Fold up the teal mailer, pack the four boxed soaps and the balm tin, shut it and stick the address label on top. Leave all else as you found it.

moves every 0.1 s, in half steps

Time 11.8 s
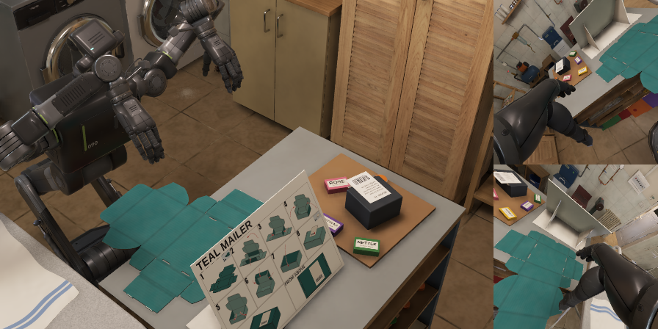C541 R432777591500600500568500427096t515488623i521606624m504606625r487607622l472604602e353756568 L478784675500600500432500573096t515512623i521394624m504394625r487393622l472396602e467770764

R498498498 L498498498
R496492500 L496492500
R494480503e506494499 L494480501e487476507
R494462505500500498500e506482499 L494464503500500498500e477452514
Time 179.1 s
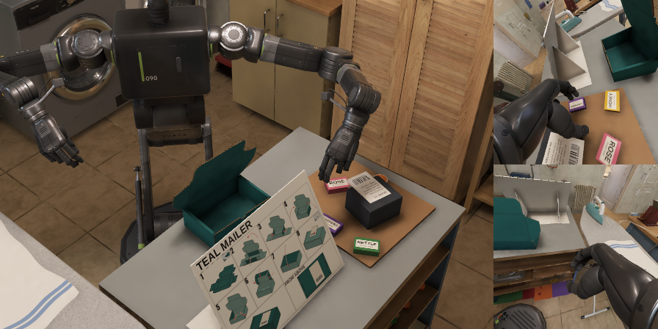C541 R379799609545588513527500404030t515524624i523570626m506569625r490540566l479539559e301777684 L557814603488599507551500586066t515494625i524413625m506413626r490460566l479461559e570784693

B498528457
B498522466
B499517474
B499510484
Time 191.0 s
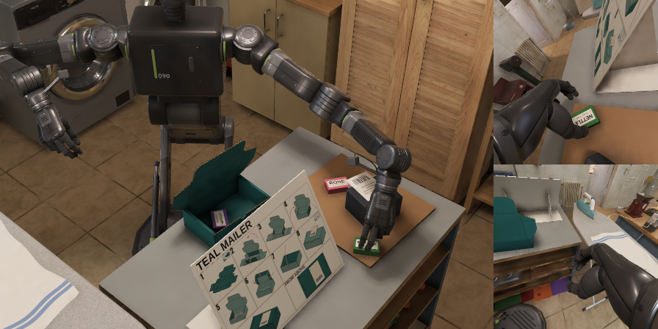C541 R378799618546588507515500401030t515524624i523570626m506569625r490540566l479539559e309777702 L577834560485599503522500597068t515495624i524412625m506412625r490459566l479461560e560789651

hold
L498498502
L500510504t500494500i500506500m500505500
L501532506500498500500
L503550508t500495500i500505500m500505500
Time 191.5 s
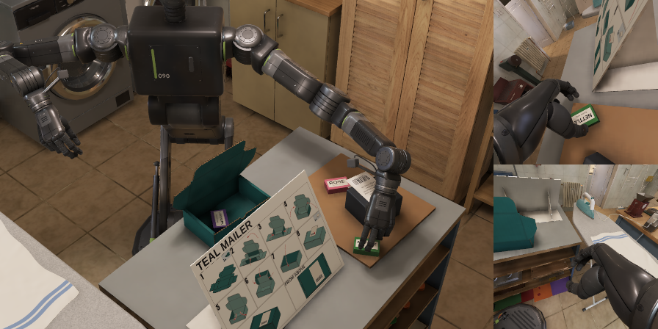C541 R378799618546588507515500401030t515524624i523570626m506569625r490540566l479539559e309777702 L578837560485599503522500598060t515491624i524417625m506415625r490459566l479461560e560790651

L503556508500498500500t500495500i500505500m500505500
L503542506500498500500i500505500m500505500
L500524504t500496500i500505500m500505500
Lt500496500i500505500m500505500
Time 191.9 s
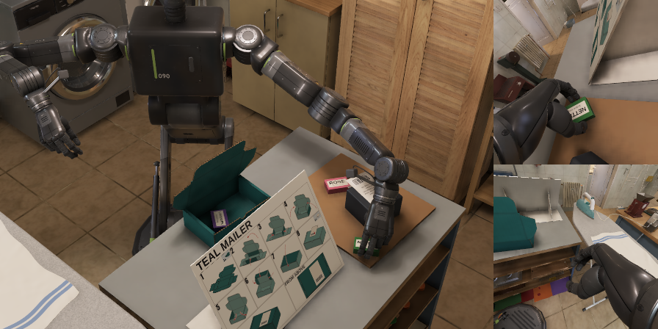C541 R378799618546588507515500401030t515524624i523570626m506569625r490540566l479539559e309777702 L578845561485599503521500598049t515486624i524422625m506421625r490459566l479461560e559794652

Lt500496500i500505500m500505500
Lt500501500i500505500m500505500
Li500499500m500505500
Lt500495500i500501500m500501500
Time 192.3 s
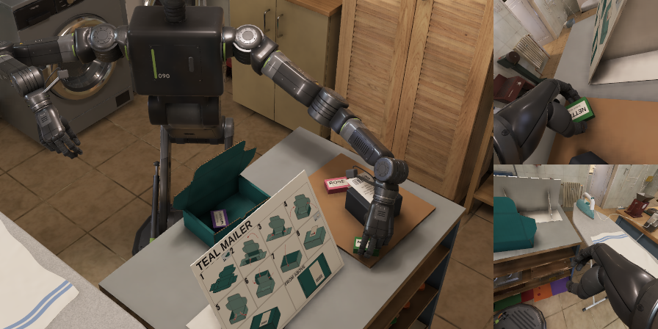C541 R378799618546588507515500401030t515524624i523570626m506569625r490540566l479539559e309777702 L578846561485599503521500598045t515486624i524426625m506427626r490459566l479461560e559794652

Lt501486498i499504499m500502498r500500498l500500498
Lt501480497i499508499m500505498r500500497
Li499508499m500508498l501500497
Lt501483497i499510498m500510498r500500497
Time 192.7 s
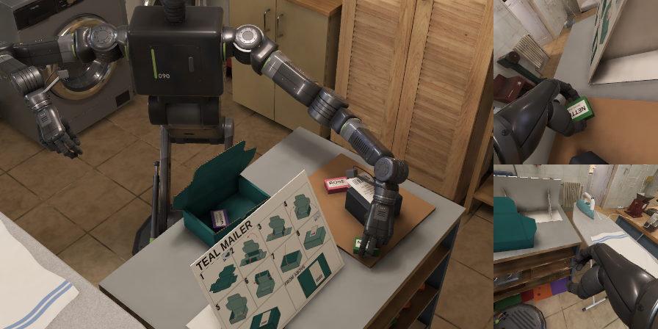C541 R378799618546588507515500401030t515524624i523570626m506569625r490540566l479539559e309777702 L578846561485599503521500598041t515482624i524426625m506426625r490459563l479461557e559794652

Lr500500497l501499497
Lr500500497
Lr500500497l500500498
Ll500500498
L498496502r500499497l500500498
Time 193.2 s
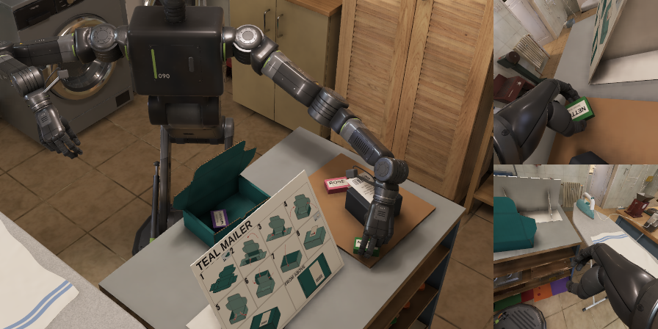C541 R378799618546588507515500401030t515524624i523570626m506569625r490540566l479539559e309777702 L578846561485599503521500598041t515482624i524427625m506426625r490459559l479460554e559794652

hold
Ll500499498
L498496500r499499499
hold
hold
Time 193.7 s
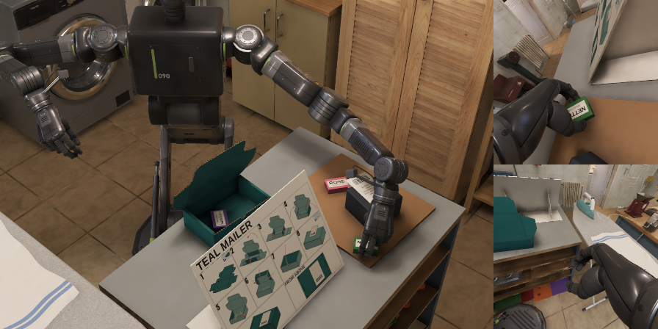C541 R378799618546588507515500401030t515524624i523570626m506569625r490540566l479539559e309777702 L578845561485599503521500598041t515482624i524427625m506426625r490458556l478459551e559794652

L493462511e527492528
L486428523
L473412540500506500500
L460420554500514502500
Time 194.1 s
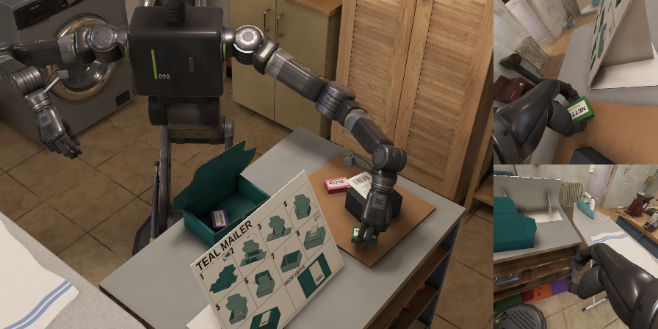C541 R378799618546588507515500401030t515524624i523570626m506569625r490540566l479539559e309777702 L575835565485599503522500598041t515482624i524427625m506426625r490458556l478459551e566792659

L446436567500526504500
L436452578502532504500
L429470584502536504500
L423478587502540504500
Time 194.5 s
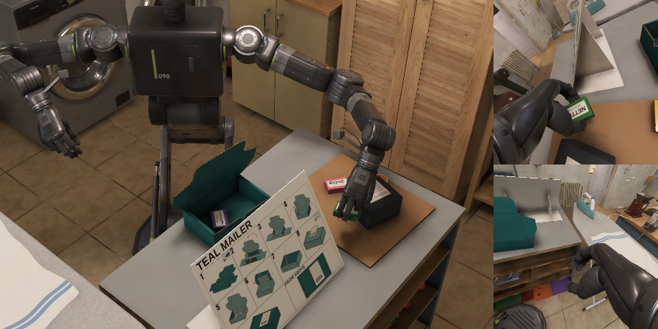C541 R378799618546588507515500401030t515524624i523570626m506569625r490540566l479539559e309777702 L563825579485599507540500592041t515482624i524427625m506426625r490458556l478459551e575790673

L419486583502542504500
L412488578502542504500
L406494568502544502500
L397496561500546502500e505494510
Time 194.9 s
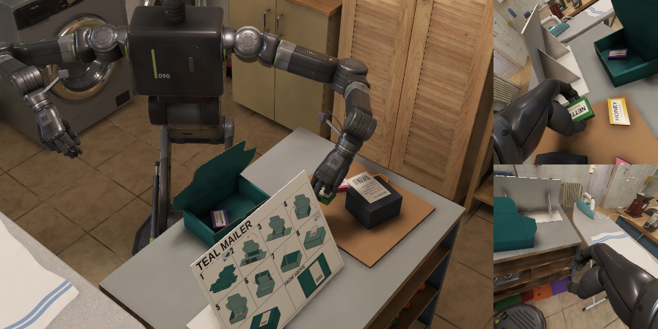C541 R378799618546588507515500401030t515524624i523570626m506569625r490540566l479539559e309777702 L546823595487598512564499577041t515482624i524427625m506426625r490458556l478459551e578787681

L394500555500546502500
L396500553500546502500
L394500553500546502500
L394500549502546502500
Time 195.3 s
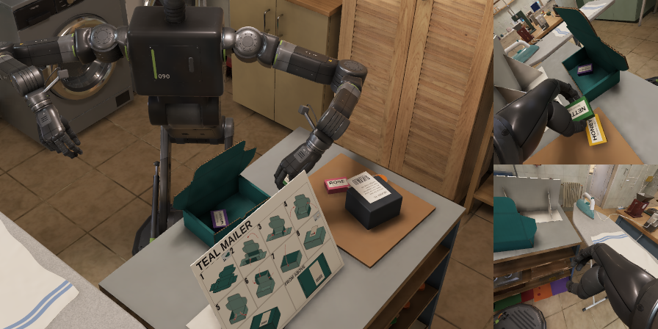C541 R378799618546588507515500401030t515524624i523570626m506569625r490540566l479539559e309777701 L526824606491598516585500553041t515482624i524427625m506426625r490458556l478459551e578789680

L392502523502542502500
L389506496500538500500
L389512473500534500500
L395518467500532500500
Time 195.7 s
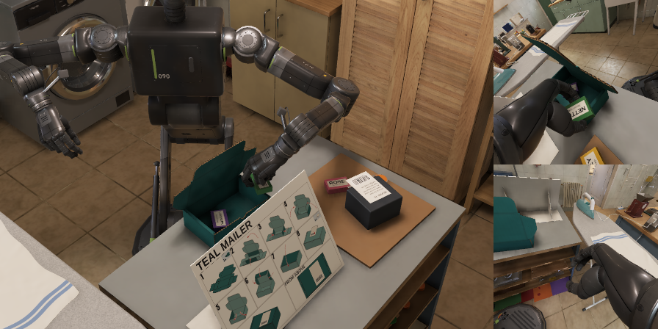C541 R378799618546588507515500401030t515524624i523570626m506569625r490540566l479539559e309777701 L504825607495598518596499528041t515482624i524427625m506426625r490458556l478459551e568798666

L419538473500524502500
L448556482500514502500e461526469
L478568496
L494566503
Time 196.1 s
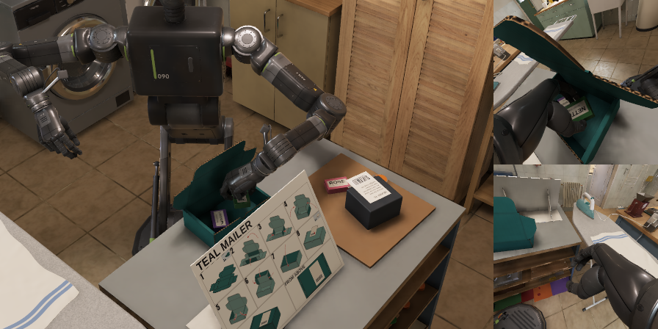C541 R378799618547588507515500401030t515524624i523570626m506569625r490540566l479539559e309777702 L492835603497598519599500516041t515482624i524427625m506426625r490458556l478459551e559804657

L501566508
L501560506
L498538504
L500514502
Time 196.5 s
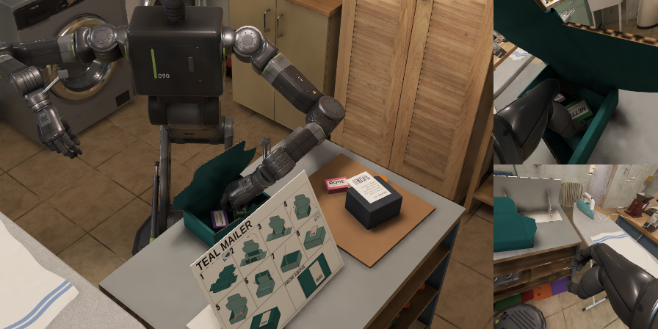C541 R378799618546588507515500401030t515524624i523570626m506569625r490540566l479539559e309777702 L492846604496598519599501517041t515483624i524427625m507427625r490458556l478459551e559808660

L502508502500500498500
hold
hold
L500506502t501491499i500504500m499504499
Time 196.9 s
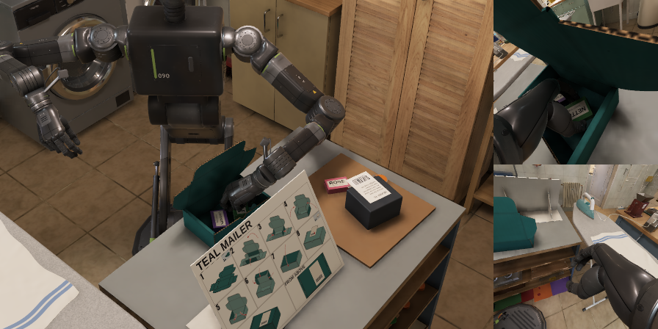C541 R378799618547588507515500401030t515524624i523570626m506569625r490540566l479539559e309777702 L492846604496598518599501517041t515483624i524427625m507427625r490458556l478459551e559808660

L500502502t500499500i499500500m499500500
L502500502t500501500i500499500m500499500
L502498502t500501500i500498500m500498500
L500496502t500501500i500498500m500497500
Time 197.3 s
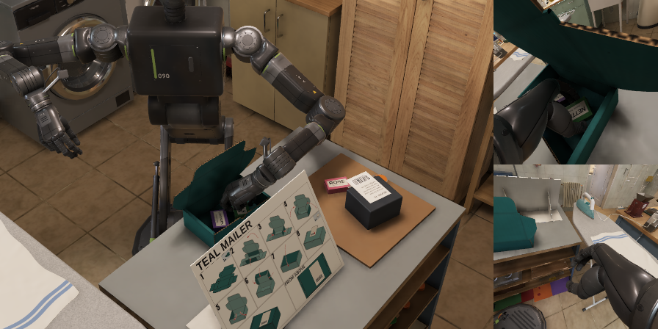C541 R378799618546588507515500401030t515524624i523570626m506569625r490540566l479539559e309777702 L492846604496598519599501517045t515485625i524425625m506426625r490458556l478459551e559808660

Lt500502500i500497500m500496500
L500498500t500504500i500495500m500492500r500500503l500500502
Lt500503500i500495500m500493500r500501504l500501503
Lt500501500m500494500r501503504l501502504
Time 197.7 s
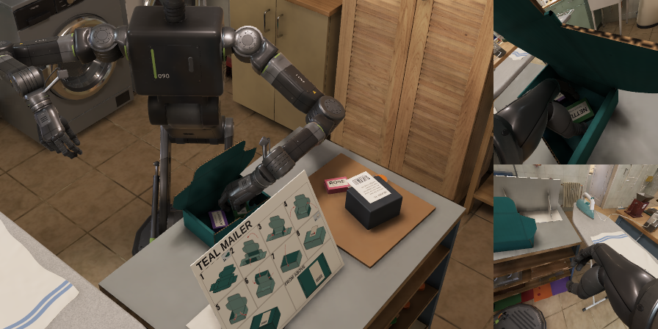C541 R378799618547588507515500401030t515524624i523570626m506569625r490540566l479539559e309777702 L492846604497598519599500517055t515489625i523420625m506418625r490459560l478460554e559808660

Lt500499500r500501505l501501505
Lr500500504l500500503
L502498500r500499503l500500503
Lm500500501r500500502
Lm500501500r500500502
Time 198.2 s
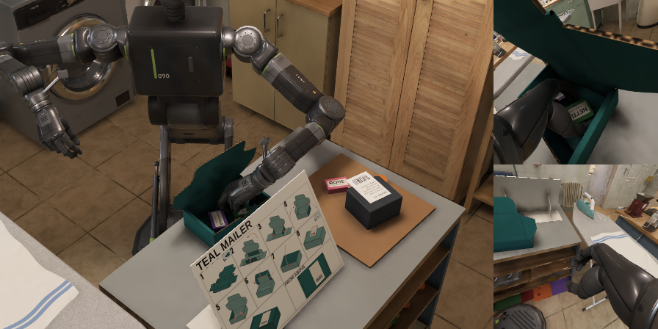C541 R378799618547588507515500401030t515524624i523570626m506569625r490540566l479539559e309777702 L492846604497598519599500517055t515488625i523419625m507416626r490460565l479461559e559808660

Lm500502500l500500501
Lm500502500
hold
L502480498502500500500t500506500i500494500m500495500
L503446494504500500500
L513414493506496501500
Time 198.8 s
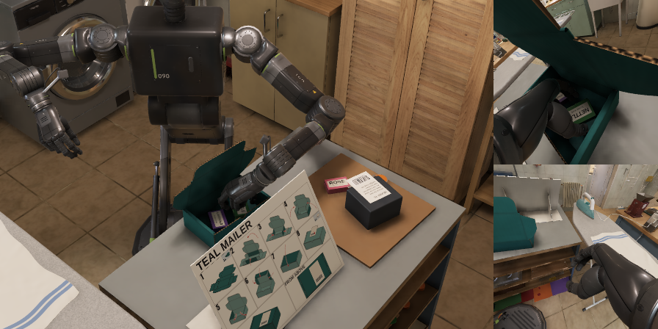C541 R378799618547588507515500401030t515524624i523570626m506569625r490540566l479539559e309777702 L492841603497598520599500517063t515492625i523414625m507414625r490459566l478461560e559807658

L528400498504490502500
L553418505504470502500
L575448512504444502500
L592474516504422502500
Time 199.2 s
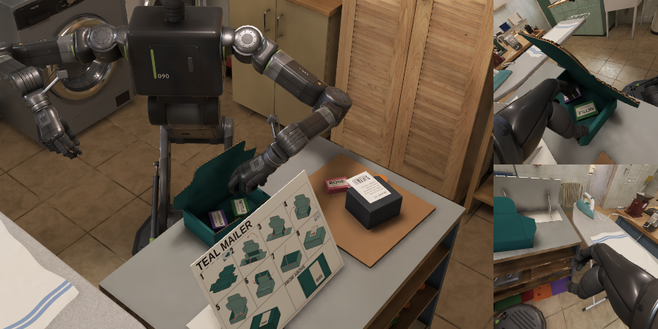C541 R378799618547588507515500401030t515524624i523570626m506569625r490540566l479539559e309777702 L501826603492597522593500536065t515493625i523413625m507413625r490459566l478461560e566799663

L594484518504414502500e582434615
L588490514502412502500
L575500512502414502500
L565508508500414502500
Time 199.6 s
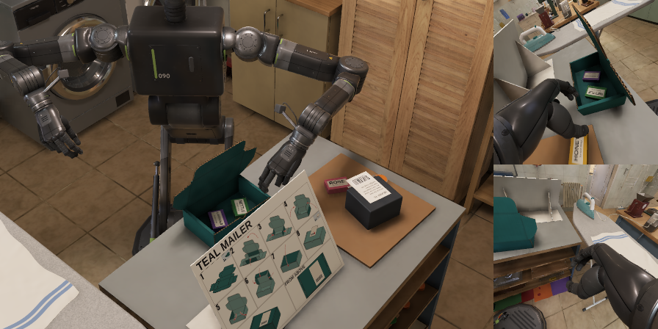C541 R378799618547588507515500401030t515524624i523570626m506569625r490540566l479539559e309777702 L518824606479597515557500582065t515493625i523413625m507413625r490459566l478461560e580785685

L565512506500412500500
L563512507500412500500
L563512509500414500500
L551520508500414500500
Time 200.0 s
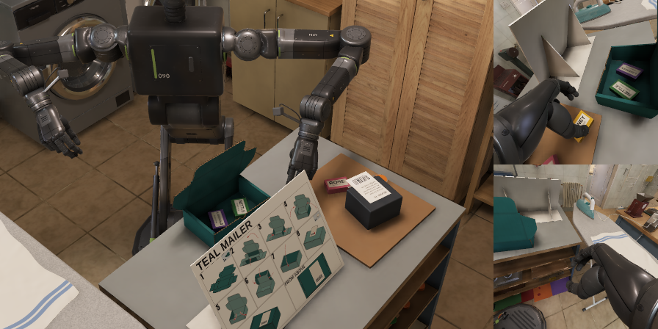C541 R378799618547588507515500401030t515524624i523570626m506569625r490540566l479539559e309777702 L531827607475597501502500600065t515493625i523413625m507413625r490459566l478461560e583768698

L531530505500416500500
L510534499498430500500
L502528498498458500500
L500520496
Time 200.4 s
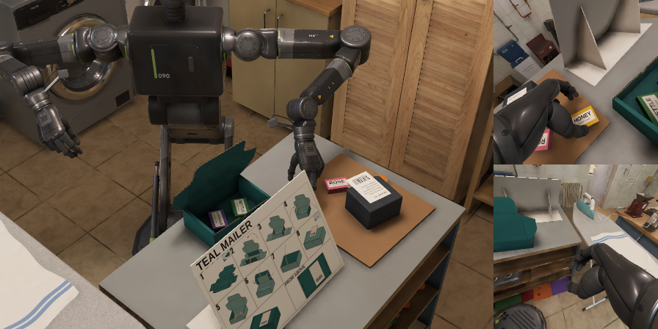C541 R378799618546588507515500401030t515524624i523570626m506569625r490540566l479539559e309777702 L535832608477597489458500591065t515493625i523413625m506413625r490459566l478461560e583770697

hold
L500504500
hold
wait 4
L498500498
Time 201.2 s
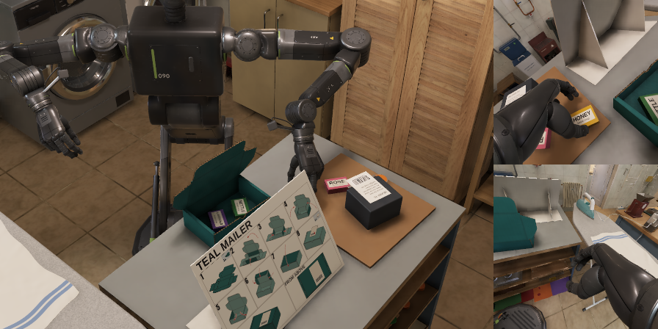C541 R378799618546588507515500401030t515524624i523570626m506569625r490540566l479539559e309777702 L535834608477597489457500590065t515493625i523413625m506413625r490459566l478461560e583771697

hold
hold
hold
L500520502t500495500i500505500m500505500
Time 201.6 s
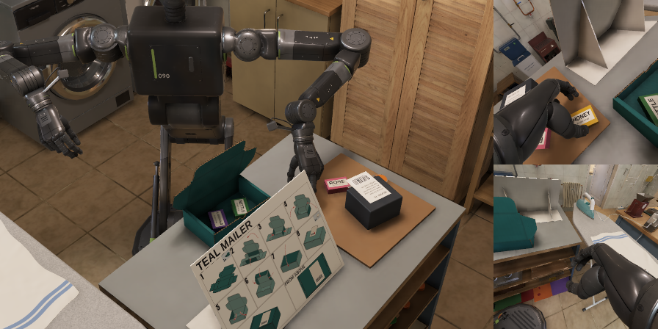C541 R378799618546588507515500401030t515524624i523570626m506569625r490540566l479539559e309777702 L535834608477597489457500590065t515493625i523413625m506413625r490459566l478461560e583772696

L501544506
L499558508500498500500i500505500m500505500
L499554506t500496500i500505500m500505500
L498534504t500496500i500505500m500505500
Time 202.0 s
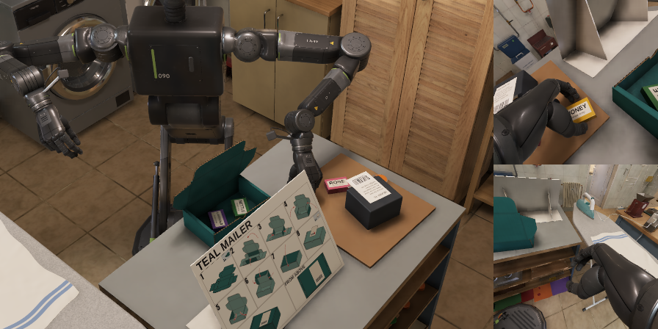C541 R378799618546588507515500401030t515524624i523570626m506569625r490540566l479539559e309777702 L534845609477597489456500590052t515487625i523421625m506420625r490459566l478461560e583775695

L500514502t500496500i500505500m500505500
Lt500496500i500505500m500505500
Lt500496500i500505500m500505500
Lt500496500i500505500m500505500
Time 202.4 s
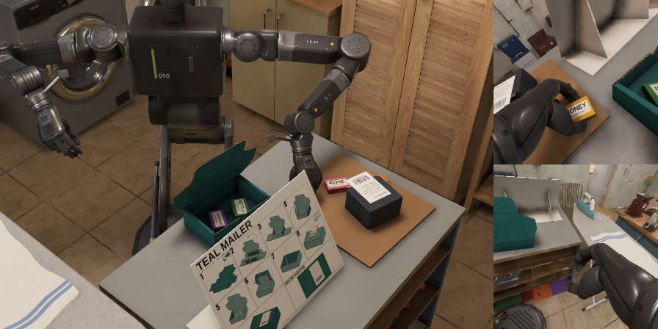C541 R378799618546588507515500401030t515524624i523570626m506569625r490540566l479539559e309777702 L534846609477597488456500590044t515484625i524426626m506426626r490459566l478461560e583775695

Li500501499m500502499
Lt501489498i500504499m500504498r500500498l501500498
Lt501483497i499507499m500507498r500500497
Lt501482497i499508499r500500497l501500497
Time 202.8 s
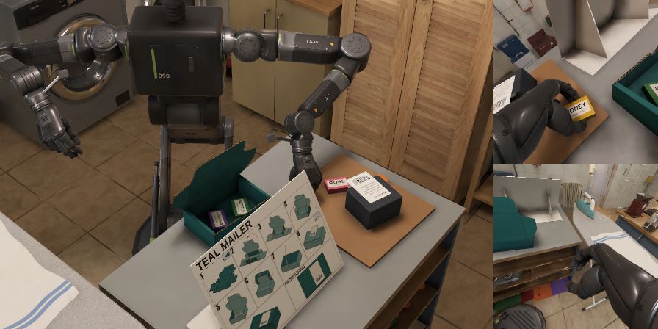C541 R378799618546588507515500401030t515524624i523570626m506569625r490540566l479539559e309777702 L534846609477597488456500590042t515482624i524426625m507426625r490459564l479461558e583775695

Lt501482497i499510499m499510498r500500497
Li499510498r500500497l501500498
Lr500500497l500500498
Lr500500497l500500498
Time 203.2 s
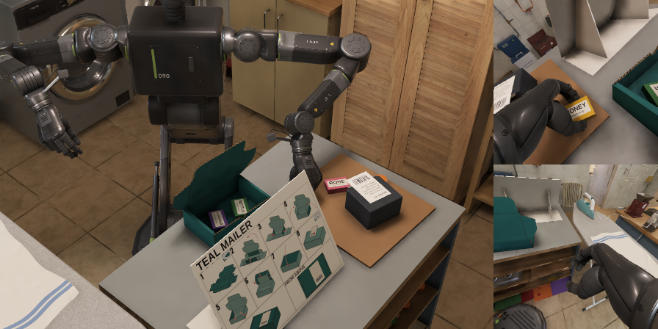C541 R378799618546588507515500401030t515524624i523570626m506569625r490540566l479539559e309777702 L534846609477597488456500590041t515483625i523427625m506427625r490460560l479461555e583775695

L498480504
L493448511r500499497l500499498
L487428513500508500500
L481436510500524500500
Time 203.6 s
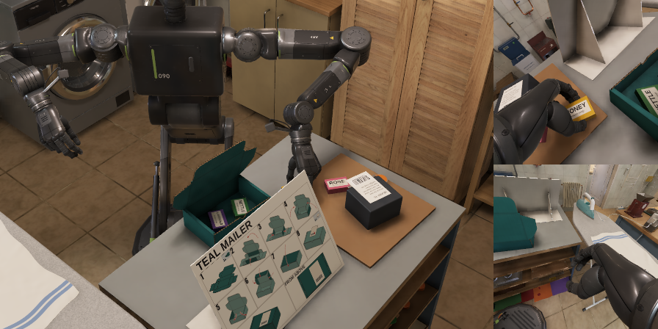C541 R378799618546588507515500401030t515524624i523570626m506569625r490540566l479539559e309777702 L533836611477597489459500591041t515483625i523427625m506427625r490459557l479460552e583770697

L478454502500542500500r499499499l500499499
L476472496502556500500
L475484492502562500500
L473486492500566500500r500499499l500499499
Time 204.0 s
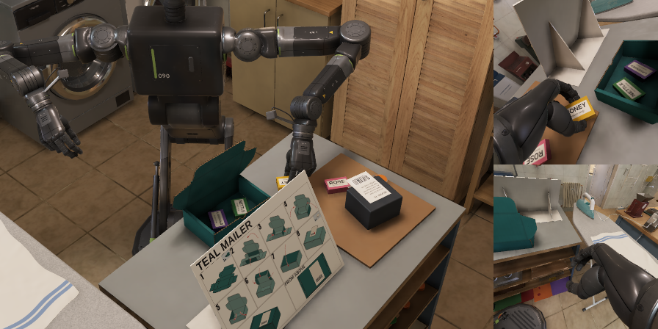C541 R378799618546588507515500401030t515524624i523570626m506569625r490540566l479539559e309777702 L528831611475597499495500600041t515483625i523427625m506427625r490458557l478459552e583766699

L473486492500566500500
L473484492500568500500
L471486492500568502500
L471486492500568502500
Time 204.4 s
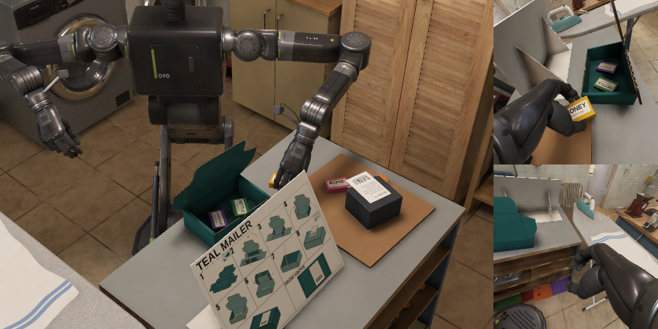C541 R378799618546588507515500401030t515524624i523570626m506569625r490540566l479539559e309777702 L523828610476597510540500592041t515483625i523427625m506427625r490457556l478458551e583773695

L471486492500568500500e486570449
L471486492500568500500
L471486494500568500500
L469486495500566500500
